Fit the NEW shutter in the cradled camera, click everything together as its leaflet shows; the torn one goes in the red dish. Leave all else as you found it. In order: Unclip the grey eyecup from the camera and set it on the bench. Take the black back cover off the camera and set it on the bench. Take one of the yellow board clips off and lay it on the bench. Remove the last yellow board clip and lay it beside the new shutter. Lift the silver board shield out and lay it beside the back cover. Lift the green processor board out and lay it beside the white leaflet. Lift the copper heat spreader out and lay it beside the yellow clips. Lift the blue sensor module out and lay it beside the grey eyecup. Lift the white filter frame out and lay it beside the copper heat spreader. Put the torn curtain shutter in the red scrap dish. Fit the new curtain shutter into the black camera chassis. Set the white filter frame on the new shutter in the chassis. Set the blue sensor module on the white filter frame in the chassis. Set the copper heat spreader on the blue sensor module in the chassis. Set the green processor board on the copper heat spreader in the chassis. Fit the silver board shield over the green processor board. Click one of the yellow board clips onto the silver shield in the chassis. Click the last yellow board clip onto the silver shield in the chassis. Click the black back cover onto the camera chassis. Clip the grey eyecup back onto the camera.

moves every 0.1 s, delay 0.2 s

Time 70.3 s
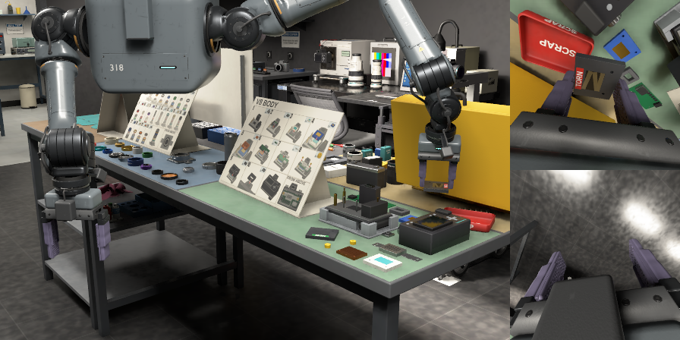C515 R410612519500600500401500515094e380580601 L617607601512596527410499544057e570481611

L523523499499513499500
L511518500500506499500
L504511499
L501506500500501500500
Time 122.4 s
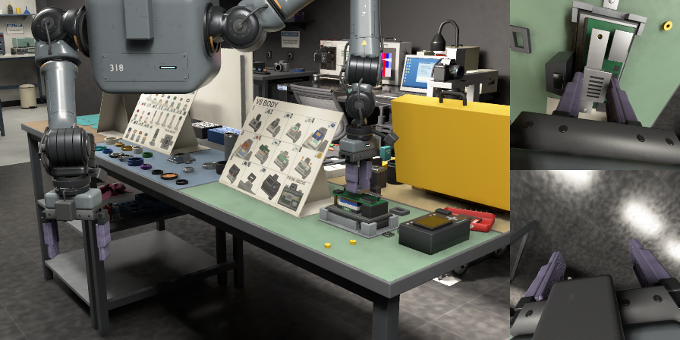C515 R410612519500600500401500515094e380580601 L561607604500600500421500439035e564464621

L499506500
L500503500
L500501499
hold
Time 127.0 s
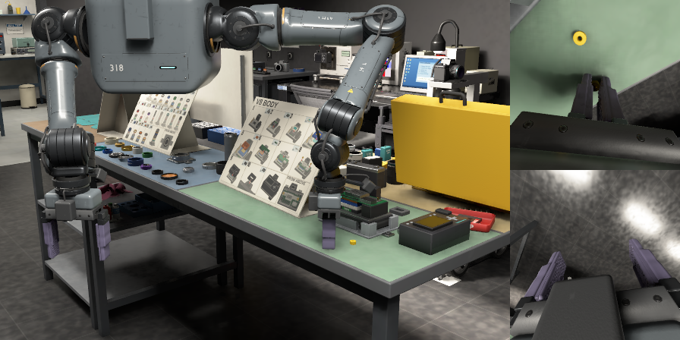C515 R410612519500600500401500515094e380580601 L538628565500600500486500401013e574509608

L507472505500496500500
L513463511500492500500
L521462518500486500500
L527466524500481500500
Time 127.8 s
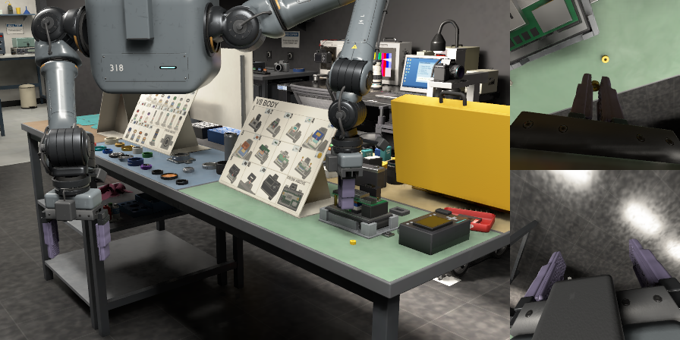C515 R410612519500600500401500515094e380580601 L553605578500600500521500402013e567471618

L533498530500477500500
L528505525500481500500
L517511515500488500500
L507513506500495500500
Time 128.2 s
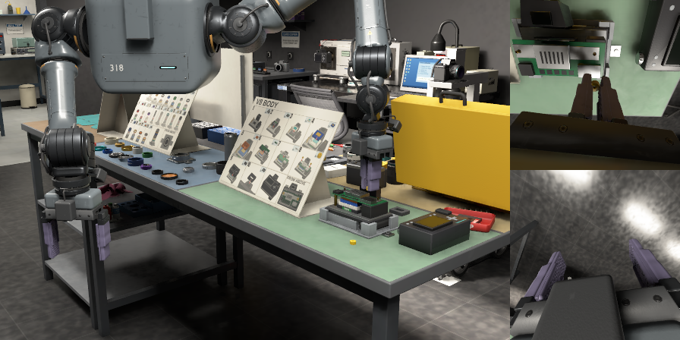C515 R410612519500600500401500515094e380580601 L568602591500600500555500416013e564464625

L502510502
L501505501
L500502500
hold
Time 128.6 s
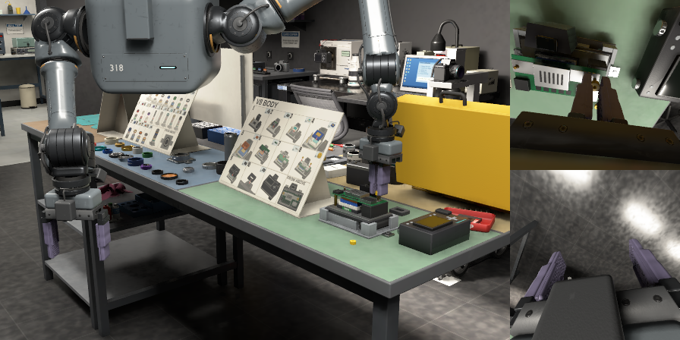C515 R410612519500600500401500515094e380580601 L572606594500600500561500421013e566467624

hold
hold
L500502500
L499505500
L499506500
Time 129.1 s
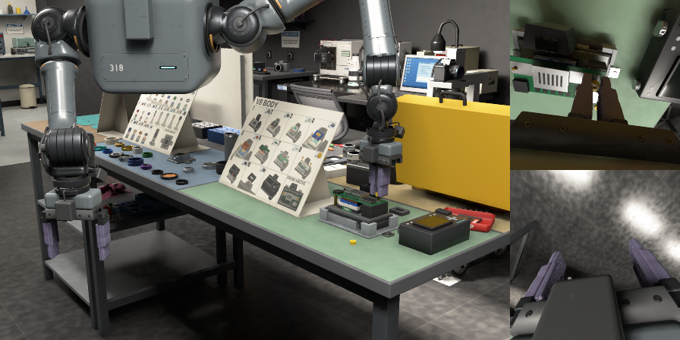C515 R410612519500600500401500515094e380580601 L572607594500600500561500421013e566468624

L500506500
L500507500
L500506500
L500507500
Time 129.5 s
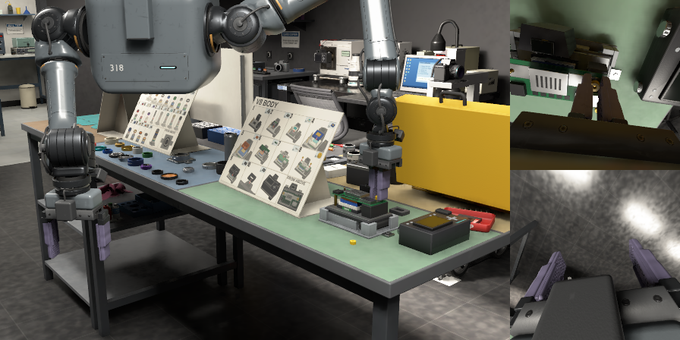C515 R410612519500600500401500515094e380580601 L572609594500600500561500420013e567470623

L499509500
hold
L499508500
L499506500
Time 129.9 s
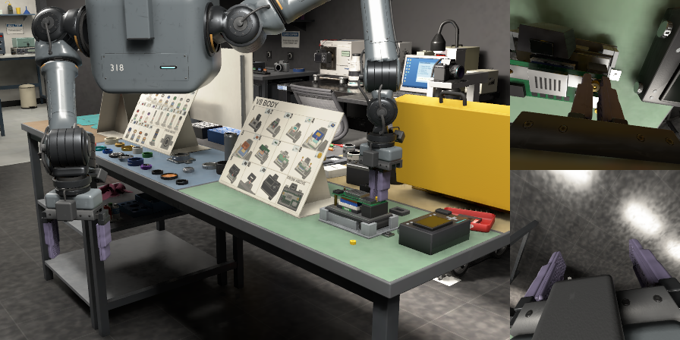C515 R410612519500600500401500515094e380580601 L572609594500600500561500420013e567470623

L499503500
L499500500
L499498500
L499497500
hold
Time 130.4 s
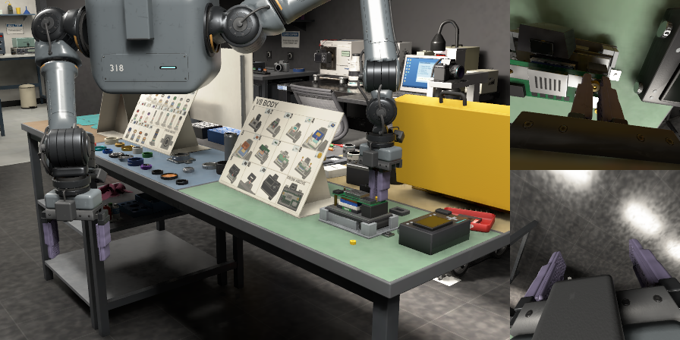C515 R410612519500600500401500515094e380580601 L571609594500600500561500420013e567470623

hold
hold
L501500500
L501501500500500500510
L500500500500500500509
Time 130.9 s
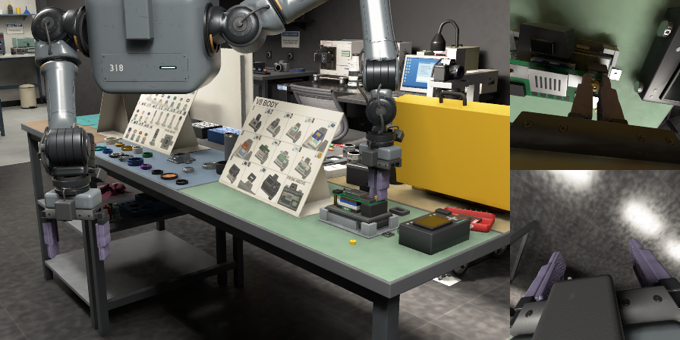C515 R410612519500600500401500515094e380580601 L571609594500600500561500420013e567470623

hold
hold
L500499500
L500493500
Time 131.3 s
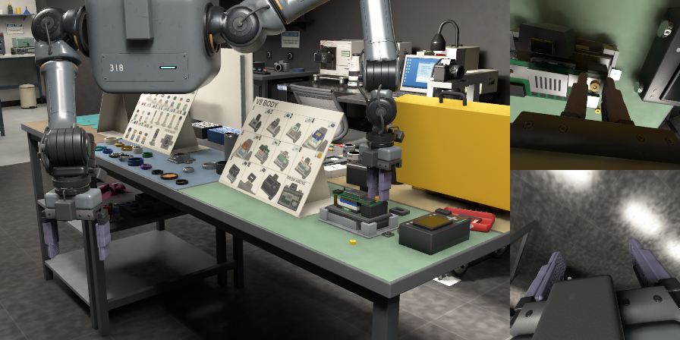C515 R410612519500600500401500515094e380580601 L571609594500600500561500420022e567470623

L499487498
L494485491
L486487481
L477493470501500500503
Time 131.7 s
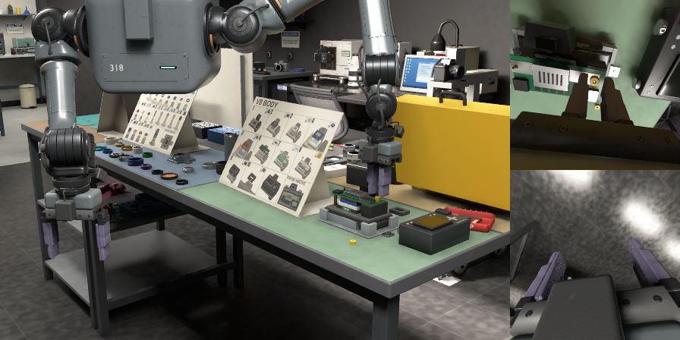C515 R410612519500600500401500515094e380580601 L569604591500600500561500420022e565466624

L471501462
L471514461
L474525466
L482533477
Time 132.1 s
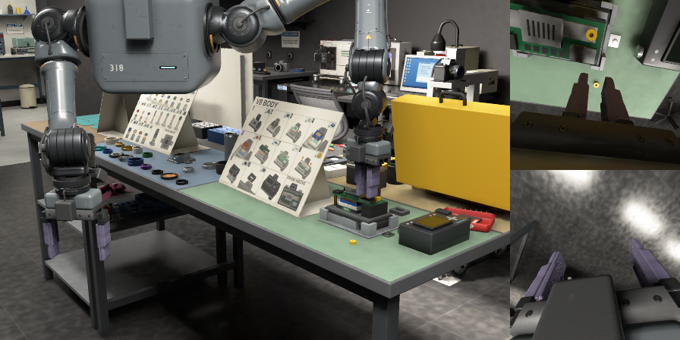C515 R410612519500600500401500515094e380580601 L559605577500600500561500420022e568474619

L490536487
L496530495
L499521498
L501512500
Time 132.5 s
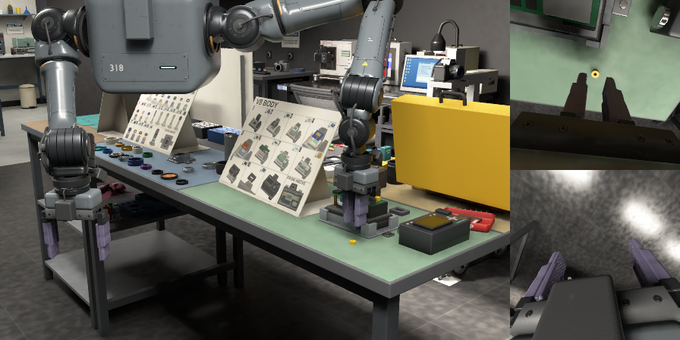C515 R410612519500600500401500515094e380580601 L553619571500600501561501420025e573491612

L500506500
hold
hold
hold
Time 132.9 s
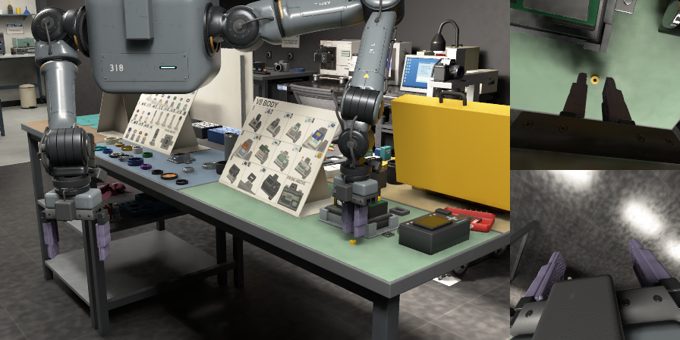C515 R410612519500600500401500515094e380580601 L553623570500600500561500420025e574494611

L500505500
L500511500
L500512500
L500510500500499500475
L500507500
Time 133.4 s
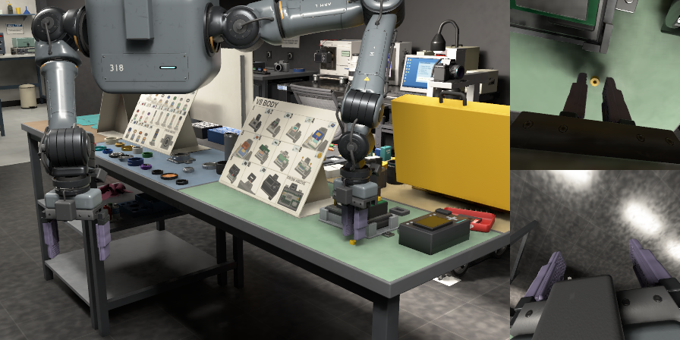C515 R410612519500600500401500515094e380580601 L553626570500600500561500420025e574497611

hold
hold
hold
hold
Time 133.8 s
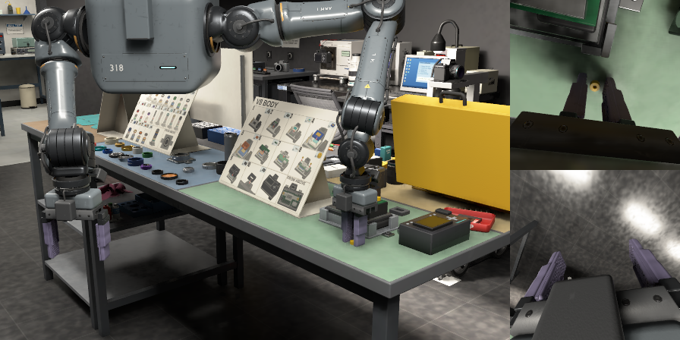C515 R410612519500600500401500515094e380580601 L553628570500600500561500421018e574499611

hold
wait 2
L500493500
L500483501
L501470505
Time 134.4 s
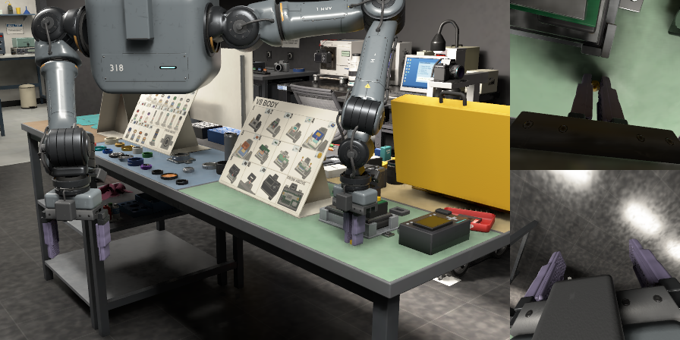C515 R410612519500600500401500515094e380580601 L553628570500600500561500421013e574498611

L500459512
L500457524
L500462534500501500500
L500470543e482453524
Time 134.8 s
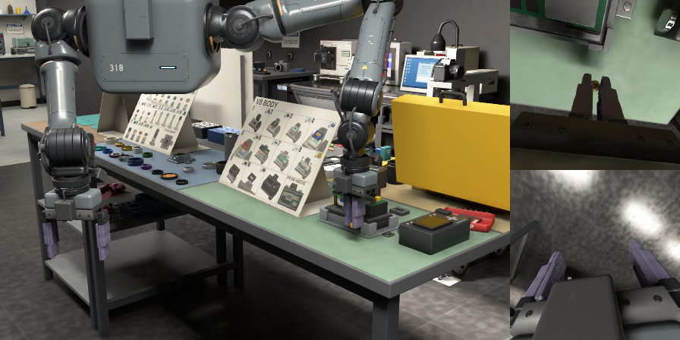C515 R410612519500600500401500515094e380580601 L553613574500600500561500421013e570480615

L500478549
L500488552
L500495552
L500502549
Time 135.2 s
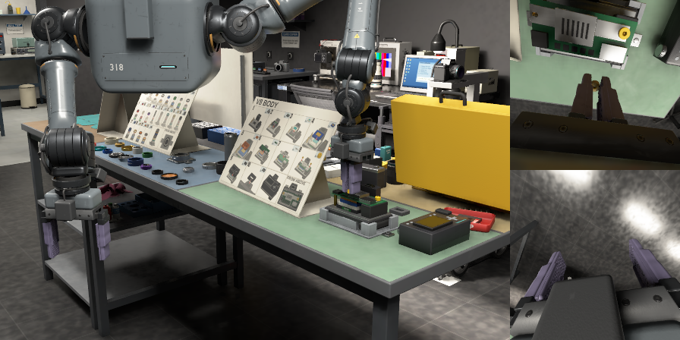C515 R410612519500600500401500515094e380580601 L554601594501600500561500420013e563462625

L500508543
L500512528
L500512514
L500509505
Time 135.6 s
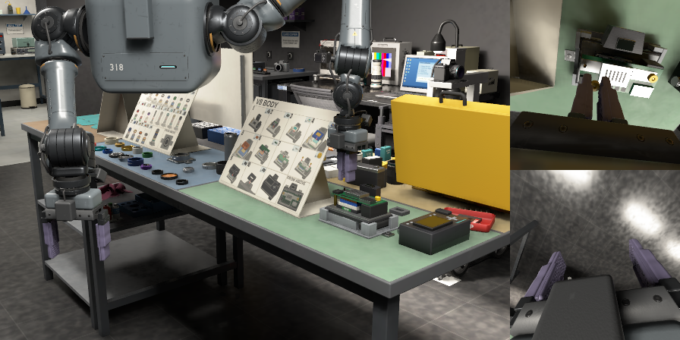C515 R410612519500600500401500515094e380580601 L554603614500600500561500420013e561460630

L500505501
L501503500
L501501500
hold
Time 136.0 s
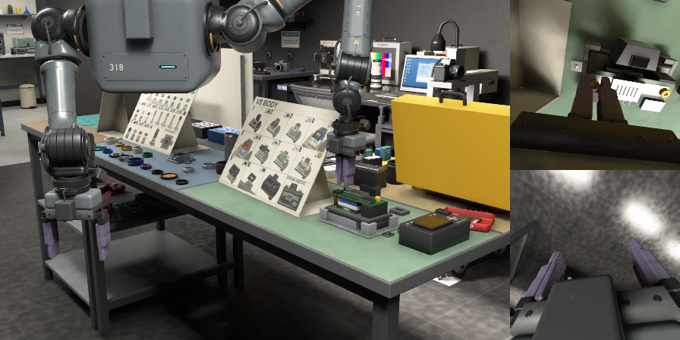C515 R410612519500600500401500515094e380580601 L554606616500600500561500420013e563463629

hold
L500502500
L499504500500501500500
L499506500
L500506500
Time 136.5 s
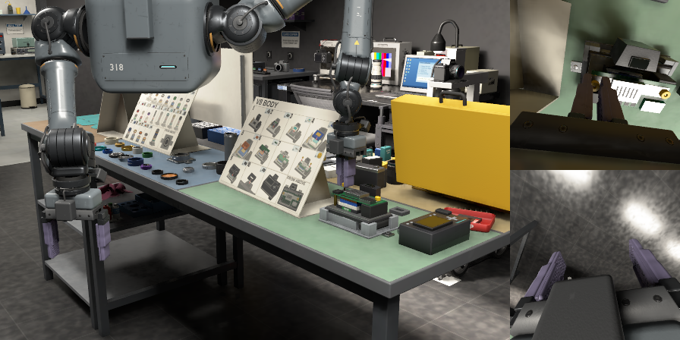C515 R410612519500600500401500515094e380580601 L555607616500600500560500420013e564463629

L500506500
L500506500
L500507500
L500509500
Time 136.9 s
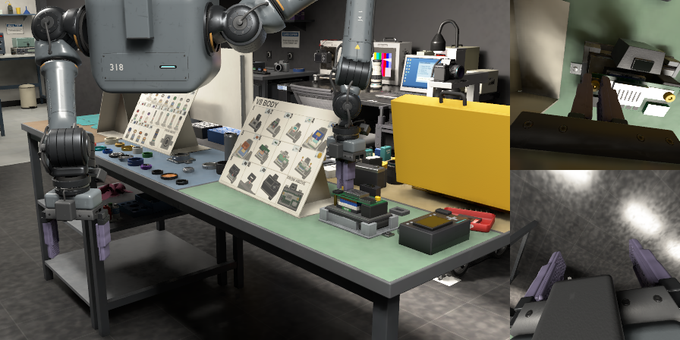C515 R410612519500600500401500515094e380580601 L554609616500600500560500420013e565465628

hold
hold
L500505500
L500503500
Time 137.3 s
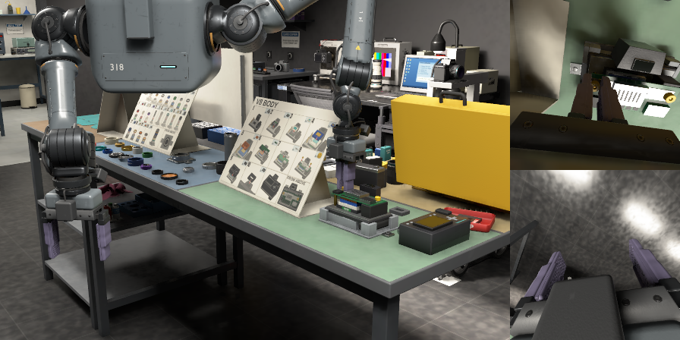C515 R410612519500600500401500515094e380580601 L554609616500600500560500420013e565466628

L500500500
L500497500
hold
hold
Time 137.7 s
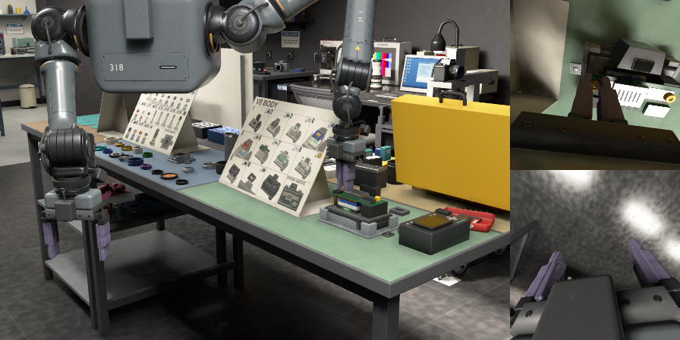C515 R410612519500600500401500515094e380580601 L554609616500600500560500420013e565465628

hold
L500499501
L500500501500500500510
L500500501500500500509
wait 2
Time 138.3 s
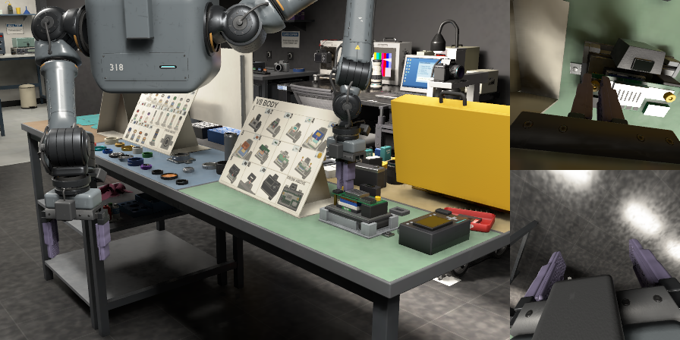C515 R410612519500600500401500515094e380580601 L554609616500600500560500420018e565465628

L500499499
L500493499
L501487498
L509485492
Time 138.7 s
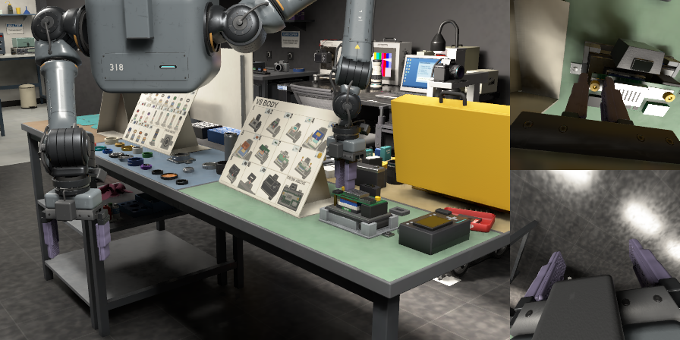C515 R410612519500600500401500515094e380580601 L554608616500600500560500420022e564464629

L518486484500500500522
L528489474
L536493466500500500540
L539497463500499501540
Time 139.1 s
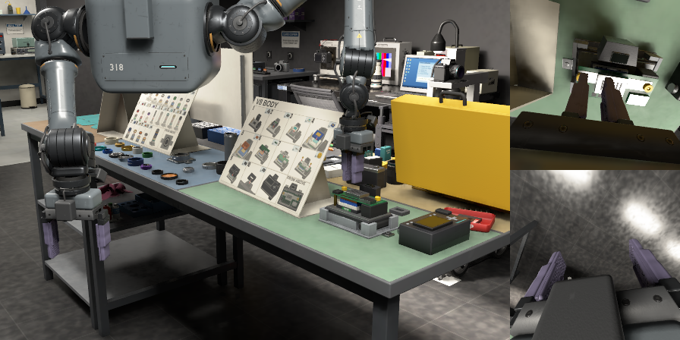C515 R410612519500600500401500515094e380580601 L562602609500600500560500420022e561459629

L539499462500499500540
L539501462500500500535
L540503463500500500500
L540505463
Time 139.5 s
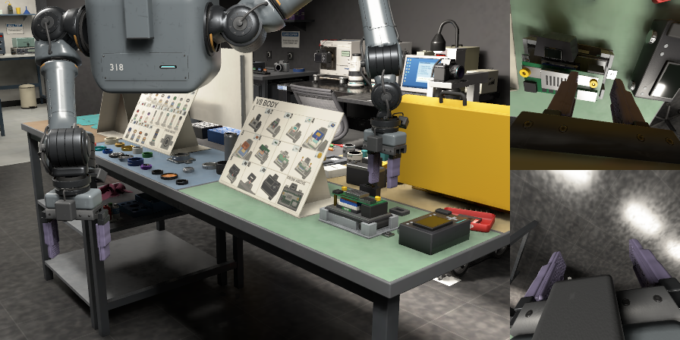C515 R410612519500600500401500515094e380580601 L578601592500600500560500420061e564464624

L538508464
L535511466
L530513471
L521514481
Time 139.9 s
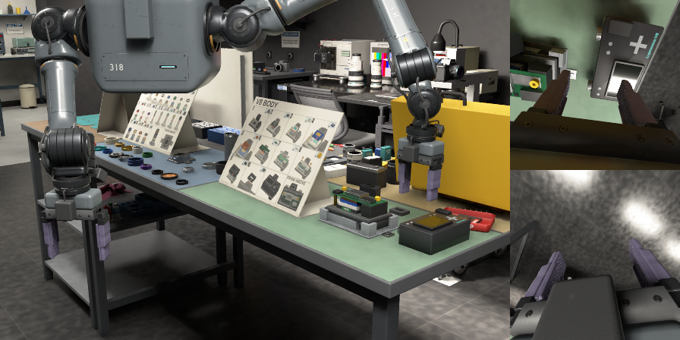C515 R410612519500600500401500515094e380580601 L595605576499600500560501420068e569476617

L512513489
L505509495
L502505498
hold
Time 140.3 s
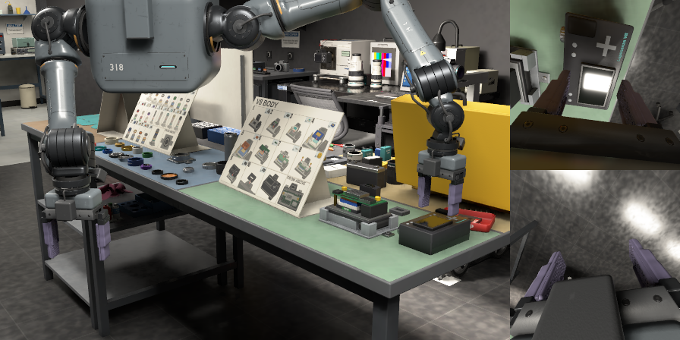C515 R410612519500600500401500515094e380580601 L601610570499600500560500420068e572484613

hold
hold
L499506500
L499511500500499500500
L499512501
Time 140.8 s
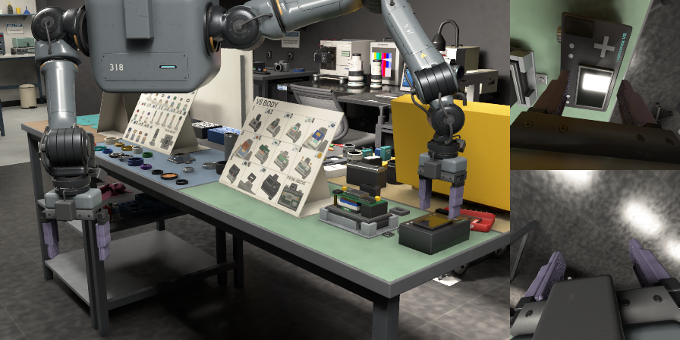C515 R410612519500600500401500515094e380580601 L601610569500600500560500420068e572485613

L501510500500500500460
L501507500500500500460
L500503500500500500460
L500501500500500499460
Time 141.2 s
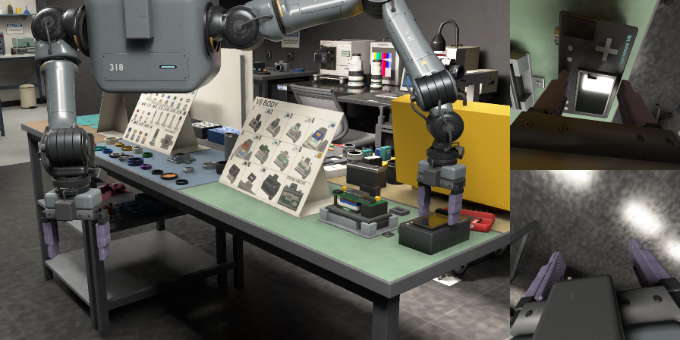C515 R410612519500600500401500515094e380580601 L601615570499600500561500421068e573489612

L500500500500500500490
L500500500500500500490
L500500500500500499490
hold
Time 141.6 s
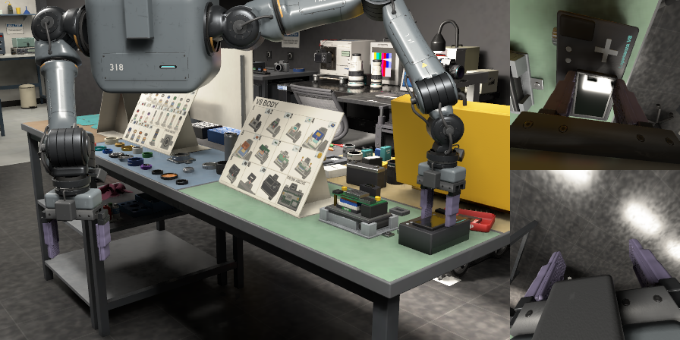C515 R410612519500600500401500515094e380580601 L601616570500600500561500421053e573489612

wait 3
L500494500
L500486500
L499472501500502500500
L495461503500506501500
